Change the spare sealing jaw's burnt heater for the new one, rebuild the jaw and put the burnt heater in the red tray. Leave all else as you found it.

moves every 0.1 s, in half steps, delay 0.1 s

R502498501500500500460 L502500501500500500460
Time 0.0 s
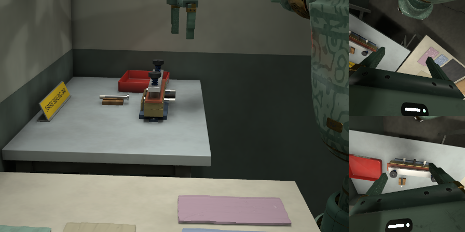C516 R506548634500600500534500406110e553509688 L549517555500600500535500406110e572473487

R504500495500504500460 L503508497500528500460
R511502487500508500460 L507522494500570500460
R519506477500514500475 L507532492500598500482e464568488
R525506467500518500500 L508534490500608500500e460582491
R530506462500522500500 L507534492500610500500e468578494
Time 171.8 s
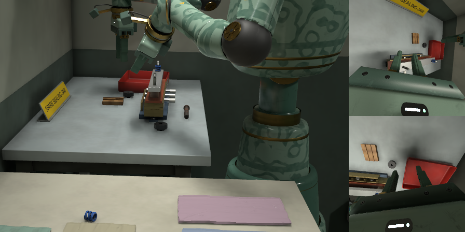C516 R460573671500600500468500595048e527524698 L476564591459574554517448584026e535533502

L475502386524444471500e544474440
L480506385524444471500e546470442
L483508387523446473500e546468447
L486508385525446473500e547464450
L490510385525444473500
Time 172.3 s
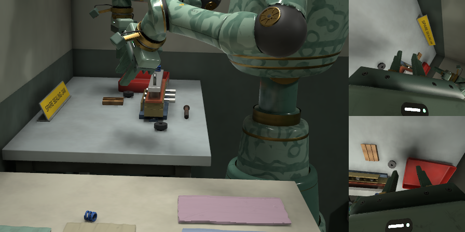C516 R460573671500600500468500595048e527524698 L470566560453574548462434565026e547526486

L495512385526444476500
L497512385526446476500
L497512383528446477500e540458464
L497512383528444477500
L499516386529444479500
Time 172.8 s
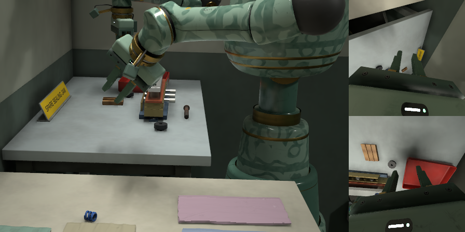C516 R460573671500600500468500595048e527524698 L468569529447574542424437517026e559514474

L496520387531446480500
L496526387531446480500e518476486
L498532388531446480500
L498540392532446482500
L498546394534446485500
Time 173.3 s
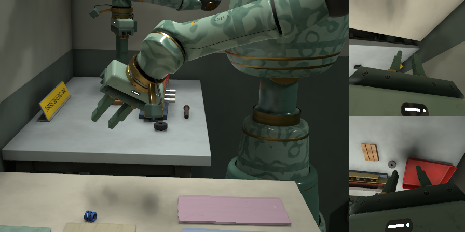C516 R460573671500600500468500595048e527524698 L467575499442573535420456460026e564506468

L497552396534446485500
L498556399534446483500
L497560402535446486500
L497564413535448488500
L499560446528460489500
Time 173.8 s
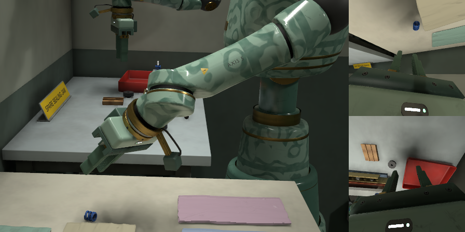C516 R460573671500600500468500595048e527524698 L466590472436571529448487416026e563514473

L500552477520472493500
L500532496510484495500
hold
hold
hold
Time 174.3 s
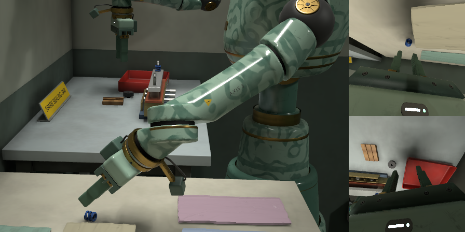C516 R460573671500600500468500595048e527524698 L466599467434571526464501407026e557521480

hold
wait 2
L501498503
hold
hold
L500500500
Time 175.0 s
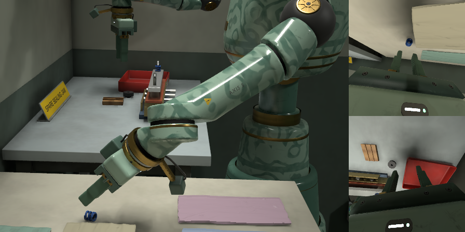C516 R460573671500600500468500595048e527524698 L466599467435571526464501407026e557521479

hold
L500510500
L500530500499500502500
L500540500
L500534500
L500520500
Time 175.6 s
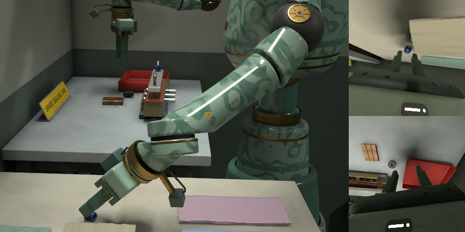C516 R460573671500600500468500595048e527524698 L466605467434570526463500407026e554525483

L502508501
L502502501
hold
L500500500498500499473
hold
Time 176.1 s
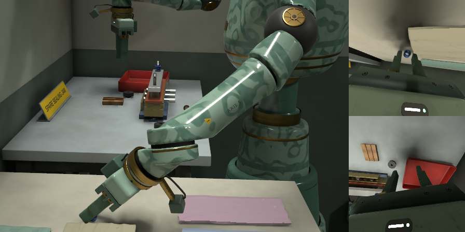C516 R460573671500600500468500595048e527524698 L466607467434571526464500407026e552526485

L500498500500500500500
hold
hold
hold
L500480500
L501458503497504501500
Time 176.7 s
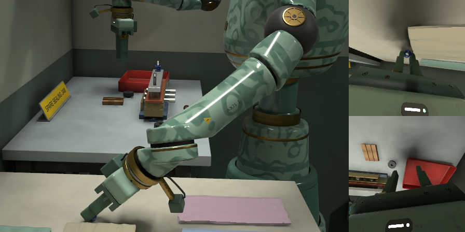C516 R460573671500600500468500595048e527524698 L466606467434571526464500407015e552526485

L505434515480524507500
L507418537465546514500
L511414562457560518500
L510420579452564520500
L512426586451566522500
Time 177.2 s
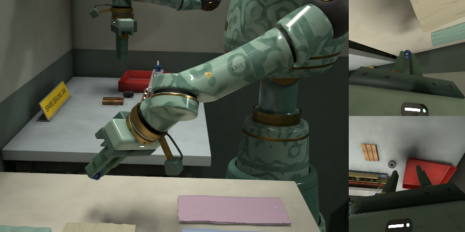C516 R460573671500600500468500595048e527524698 L467588476436572528437472428015e564516475

L513428590453566523500
L512434592455566523500
L510438596455566523500
L513448601454564525500
L513456606456564526500
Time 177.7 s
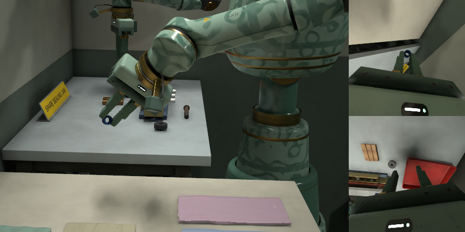C516 R460573671500600500468500595048e527524698 L470570501440572534422438494015e569504468

L514468608458564527500
L514476610457566529500e484526513
L513486612457566529500e481538521
L515490613459564529500e475542525
L517494612460564532500e475544527
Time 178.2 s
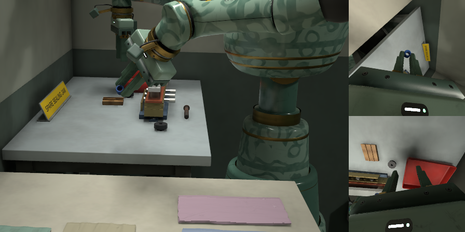C516 R460573671500600500468500595048e527524698 L474564530443572540456433560015e567509470

L522498611460564532500e473546532
L526500611460564532500e471546536
L531500610461564534500e472546541
L533504609461564534500e471546542
L534504607461562534500e470544546
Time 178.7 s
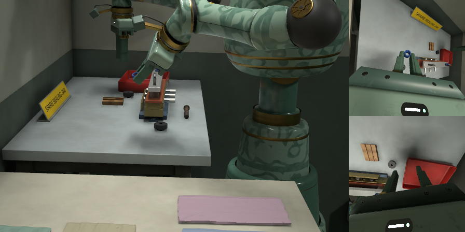C516 R460573671500600500468500595048e527524698 L481564559447571545521459589015e560521479

L537506606463562535500e468542550
L538506607466562534500e469540554
L536508602475548527500
L530508591483530517500
L520512565493514508500
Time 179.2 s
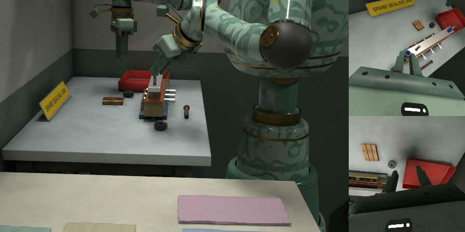C516 R460573671500600500468500595048e527524698 L491566587450571550569497572015e552533494

L510514540
L504510519
L500504504500500500500
hold
hold
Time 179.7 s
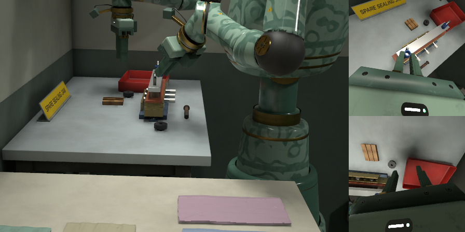C516 R460573671500600500468500595048e527524698 L493569595451571551572501569015e551537502

hold
hold
hold
L501500498
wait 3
L499492502
L497486503
L493486508
